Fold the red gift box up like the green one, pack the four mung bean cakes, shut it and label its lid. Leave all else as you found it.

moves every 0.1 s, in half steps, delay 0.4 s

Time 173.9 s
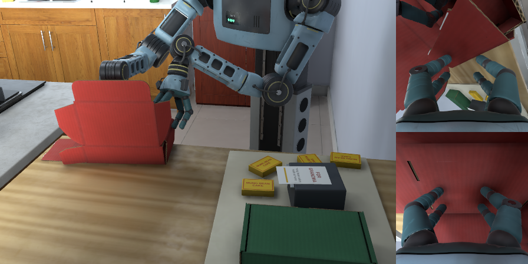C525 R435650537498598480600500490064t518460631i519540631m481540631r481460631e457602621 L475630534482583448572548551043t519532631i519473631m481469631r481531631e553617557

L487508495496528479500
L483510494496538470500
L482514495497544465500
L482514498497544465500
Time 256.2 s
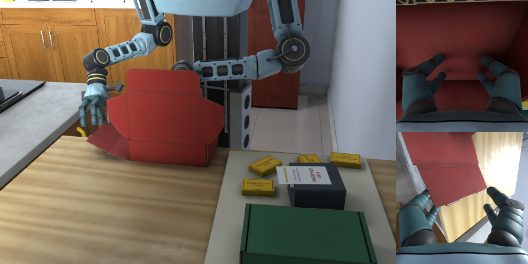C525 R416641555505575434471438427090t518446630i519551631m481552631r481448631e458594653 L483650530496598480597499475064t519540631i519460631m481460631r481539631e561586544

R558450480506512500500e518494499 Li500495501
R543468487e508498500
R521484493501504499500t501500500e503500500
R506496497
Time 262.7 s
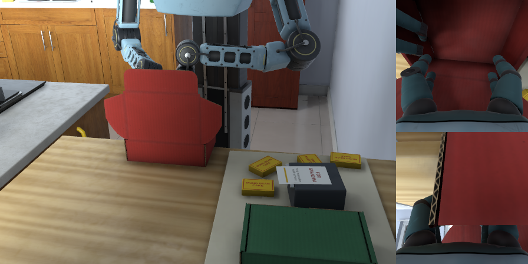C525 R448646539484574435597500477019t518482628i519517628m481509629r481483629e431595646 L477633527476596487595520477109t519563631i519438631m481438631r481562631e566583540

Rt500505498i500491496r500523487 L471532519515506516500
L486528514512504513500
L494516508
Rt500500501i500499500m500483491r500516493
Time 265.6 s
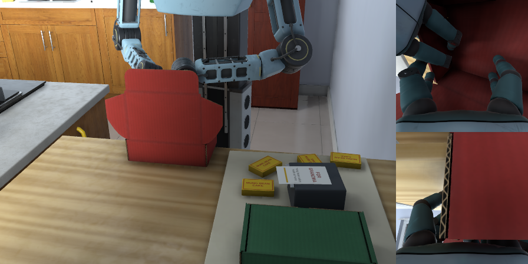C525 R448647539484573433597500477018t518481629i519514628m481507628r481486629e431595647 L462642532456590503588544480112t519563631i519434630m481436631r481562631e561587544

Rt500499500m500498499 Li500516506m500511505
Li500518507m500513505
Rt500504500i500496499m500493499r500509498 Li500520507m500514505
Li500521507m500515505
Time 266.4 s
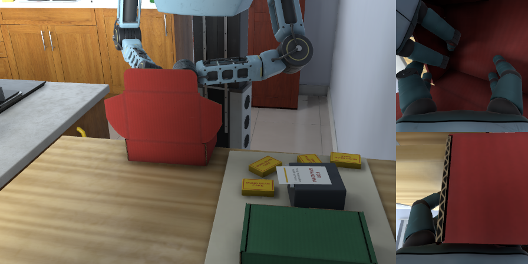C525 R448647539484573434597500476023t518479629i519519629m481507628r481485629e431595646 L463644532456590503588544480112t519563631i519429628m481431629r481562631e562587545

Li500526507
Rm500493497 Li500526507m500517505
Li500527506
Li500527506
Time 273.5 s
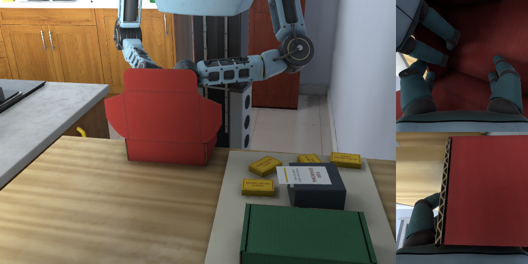C525 R449647539484573433597500476018t518482629i519516628m481506629r481484630e431595646 L463644532455589504587545481112t518564632i519435630m481437631r481562631e562587545

Ri500505502m500515502 L500468500489496494500t500489500i500517502m500515501r500489500
Rm500509501 L507446499482494487500t500489500i500516502m500513501r500490500
Ri500503501m500504500 L524434496476492481500t500496500i500512501m500510500r500496500
Ri500503501m500501500 L551442490471492475500t500496500i500505500m500505500r500497500
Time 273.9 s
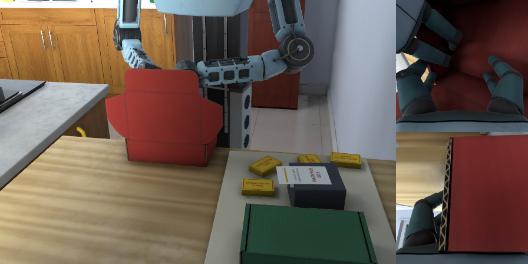C525 R448648539484573434597500476024t518479630i519519630m481512630r481484630e431596646 L463643532453588504586546481097t518552631i519440629m481442630r481551631e562587545

Ri500503501 L560460487474492478500i500504500m500504500
L544480491t500492499i500510499m500510499r500488499
L521494496493498493500t500499500i500502500m500502500r500499500
hold
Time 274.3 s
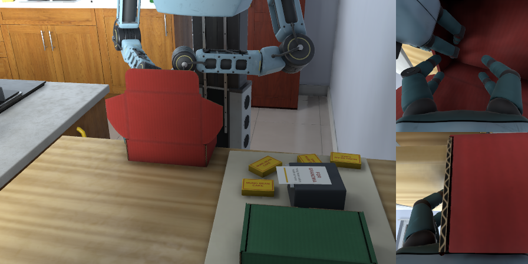C525 R448648539484573434597500477029t518477631i519522631m481523631r481477631e431596646 L465634531460592492590537479069t518542631i519457631m481457631r481542631e563586544

L501500501
L500500503
Rt500495500i500508500m500505500r500495500 L510510502496500490500
R501500501i500509500 L527530499487500469500
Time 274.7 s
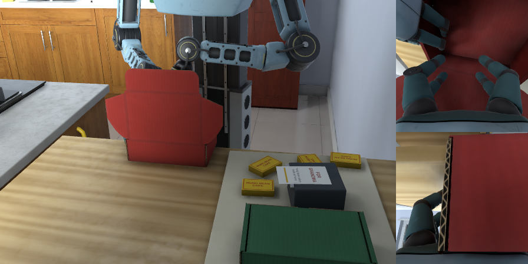C525 R448648539484573434597500477030t518477631i519523631m481523631r481477631e431595646 L472631529468593483594528479059t518538631i519462631m481463631r481537631e566584542

R501488501503500500500i500509500 L533556494478498457500
R500470503507500499500i500506500 L519576488475498463500
R497442503516500496500i500500499 L499578479478498477500
R496414501526500495500i500497500 L486564471485500490500
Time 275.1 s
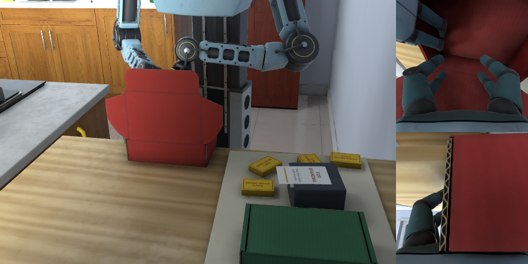C525 R448648539484573434597500477035t518475631i519525631m481525631r481475631e431595646 L473632529472594481595524478063t518540631i519460631m481461631r481540631e565584542

R486404503530498494500e491506456 L484542466489500497500
R464412506527498494500i500497500 L487522460
R445434511520498495500 L487508457
R435458516 L488500456
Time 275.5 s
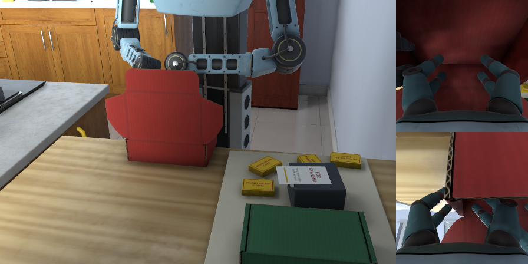C525 R448641539485577438597500476043t518472631i519531631m481528631r481472631e430595645 L476644526492594468598501478063t518540631i519460631m481461631r481540631e558586543

R445478514 L490500460
R467490509 L492498469
L503498486503500500500
L520496506510500499500
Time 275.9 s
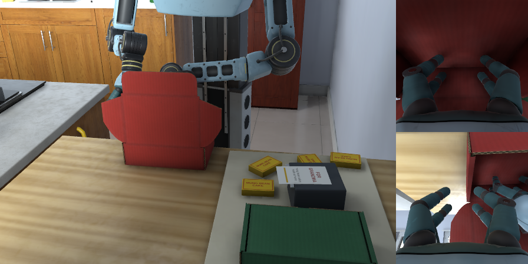C525 R441627541489586450597500477040t518472631i519528631m481528631r481472631e427596640 L474648518492593465597500478063t518540631i519460631m481461631r481540631e553587542

L538494525517500498500
L550494541524500496500
L546494539523500495500
R500500503 L529496525
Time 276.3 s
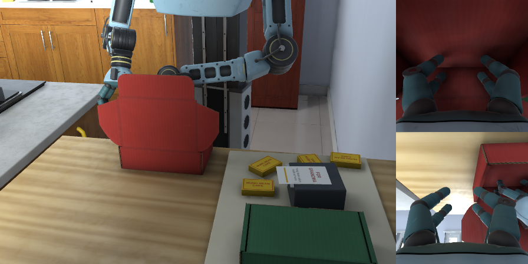C525 R435625542489587451597500478040t518472631i519528631m481528631r481472631e422594641 L472648514492594465597500478063t518540631i519460631m481461631r481540631e552585541

L514498512
hold
hold
hold
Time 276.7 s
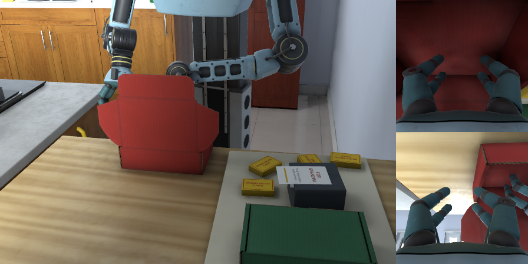C525 R435625542489587451597500477040t518472631i519528631m481528631r481472631e422594641 L480647520495597478597500478063t518540631i519460631m481461631r481540631e558585541

hold
hold
R503498503
R504498504
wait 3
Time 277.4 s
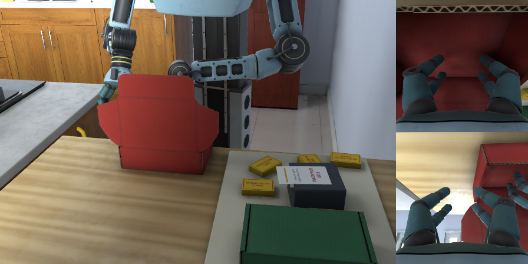C525 R435626542489587451597500477040t518472631i519528631m481528631r481472631e422594641 L481647521495598479598500478063t518540631i519460631m481461631r481540631e559585541

R476494478509494478500t500505500i500496500m500495500r500504500 L497502503500498500500
R451486455519488454500t500512500i500488500m500488500r500512500 L496506504
R434478436524484435500t500512500m500488500 L496516504500498500500
R429474432524482430500t500502500i500497500m500498500r500503500e464478390 L497524503
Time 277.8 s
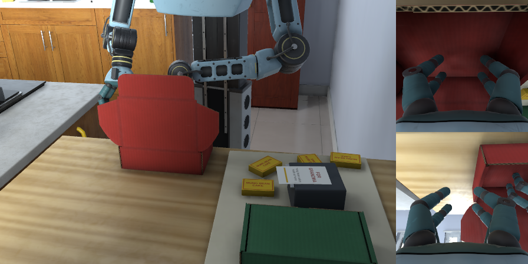C525 R436625542489587451597500477040t518472631i519528631m481528631r481472631e422594641 L481647520495598479598500478063t518540631i519460631m481461631r481540631e559585541

R432472432524482430500t500507498i500489497m500489497r500510497 L500526503
R439472434524482430500t500503500i500496500m500496500r500504500 L503522503
R462478434524484430500t500508498i500491497m500489497r500509497 L503520503
R486484436523484434500t500512495i500483493m500482492r500517493
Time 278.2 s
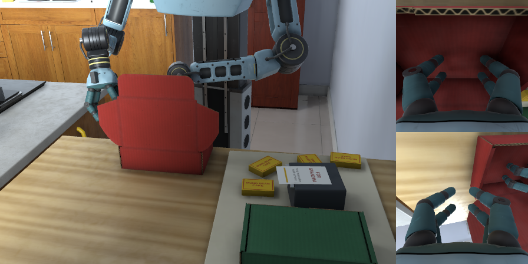C525 R428624535516591462595476483020t518483631i519519631m481518631r481481631e418593632 L480649521495598479598500479063t518540631i519460631m481461631r481540631e558585541

R501492455515490455500t500502500i500498500m500497500r500502500
Rt500496502i500505503m500506503r500495503 Li500498501
hold
L506518503499500501500t501498501
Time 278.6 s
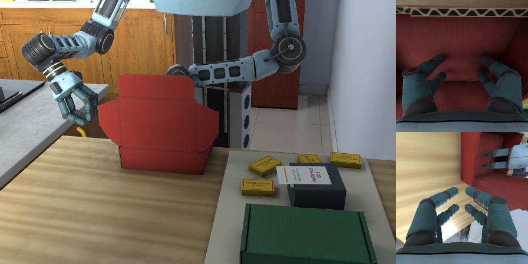C525 R419620523558579479578439486008t518488630i519512629m481511630r481488629e412585609 L480650521496598479598500479064t518541631i519461631m481461631r481540631e557586542

Li500497501
R500500500
Rm500501500
hold
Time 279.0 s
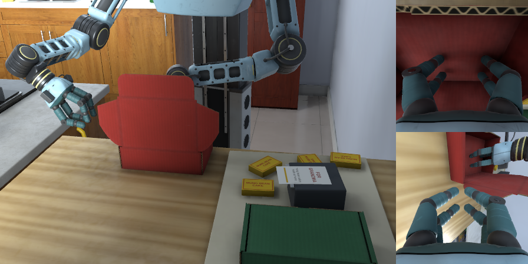C525 R420618519569570485569429486010t518487631i519513631m481513631r481487631e411578597 L480651521496598480598500479064t518541631i519461631m481461631r481540631e557586542

R501500499 Li500497501
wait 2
R500498500 Lt502499501
hold
Li500497501
R511500497t500502500i500496499m500496499r500504499
R531500495t500509496i500485494m500485494r500514494
R547500494t500503499i500495498m500494498r500505498
R550500494t500510496i500485493m500485493r500515493 Li500496501
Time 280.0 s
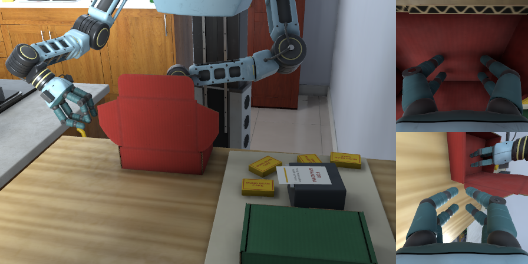C525 R420619519569571485569429485012t518486631i519514631m481515631r481486631e411578597 L480650521496598480598500479064t518540631i519460631m481461631r481540631e557586542

R538500499t500499501i500500501m500500501r500500501
R522500506t500506498i500490496m500489496r500511496 Lt501499501
R511500517t500498502i500505503m500504503r500497503
R506502527t500500501i500501501m500500501r500500501
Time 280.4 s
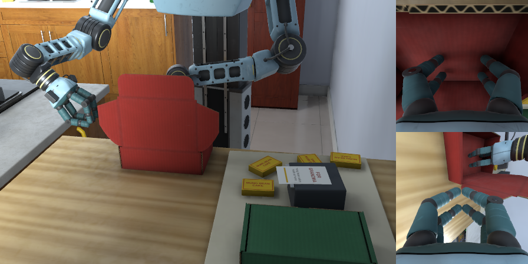C525 R424619518569571485569429485000t518491629i519506628m481507629r481493628e413580598 L480650521496598480598500478064t519540631i519460631m481461631r481540631e557586542

R508502531t500497501i500505502m500503501r500496501
R509504533t500499501m500502501r500498501
R512504530m500503501
R515504530i500501501
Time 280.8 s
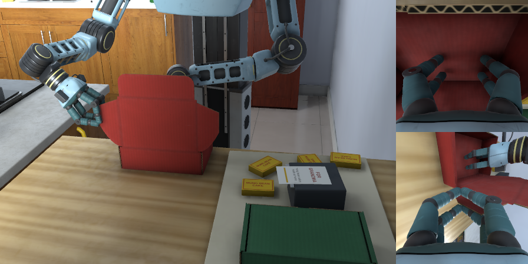C525 R429619518569571485569430485000t518492629i519504628m481506629r481494629e415582600 L480650521496598480598500478064t519540631i519460631m481461631r481540631e557585542

R516504529m500503501
R519506529
R522506526m500504502 Lt501499500
R525506523500500500500
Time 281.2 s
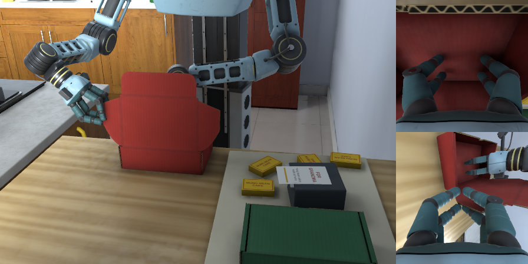C525 R430619524569571485569430485003t518490631i519509630m481508630r481490631e416586605 L480650521496598480598500479064t519540631i519460631m481461631r481540631e557585542

R528504520497502500500m500505502 Li500495500
R532504516494504500500
R541502508490508501500m500506502
R550498494486514503500
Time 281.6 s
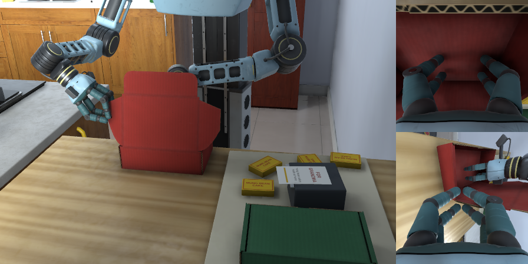C525 R433620529569571485569430485003t518490631i519509631m481508630r481490631e417588611 L480650521496598480598500478064t519540631i519460631m481461631r481540631e557585542

R556496483482518504500m500506502e545522529
R559496474479520504500
R556498466479522504500
R548498460476524504500 Li500495501
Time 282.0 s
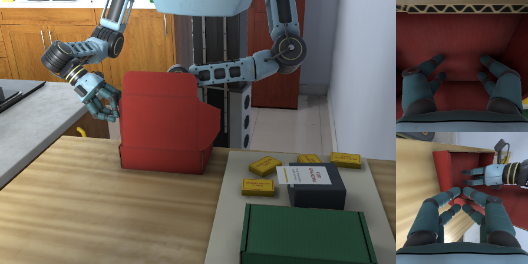C525 R438621532568571480569429485003t518490631i519509631m481508631r481490631e420591616 L480650521496598480598500478064t519540631i519460631m481461631r481540631e557585542

R539498457477524505500m500506502
R528498457479520504500
R518500458483516502500
R511500456487512501500
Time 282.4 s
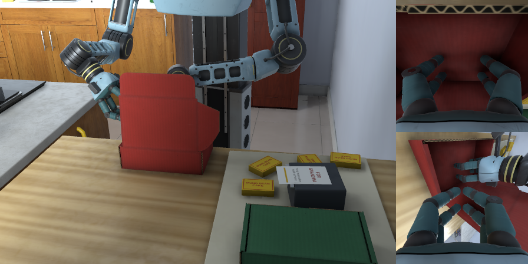C525 R446620529563570466569430485003t518490631i519509631m481509631r481490631e427595621 L480650521496598480598500478064t519540631i519460631m481461631r481540631e557585542

R505502465491508503500
R502500479m500503501 Lt500500501
R500500492499502501500
Rm500501500
